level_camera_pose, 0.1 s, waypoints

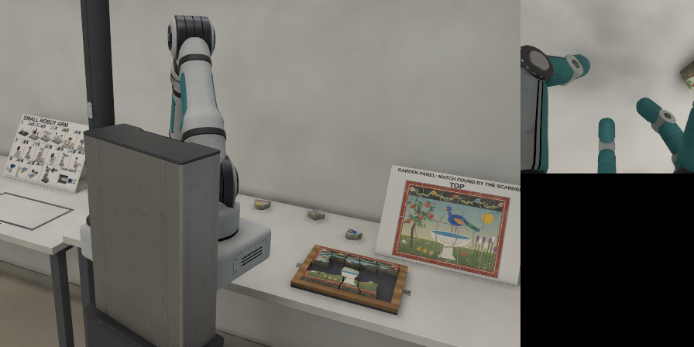R -220 673 1372, 0 100 0, -41 0 91, 61, tips 0 -38 147, 113 -37 129, 22 31 147, -23 31 147, -113 -37 129. Base. Camera 746, 2 33 94, 100 -5 0
R445668593500600500459500591061t500500500i500500500m500500500r500500500l500500500 B500500500

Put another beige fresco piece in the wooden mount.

R421669598500600500448500585062i499500501r500501500
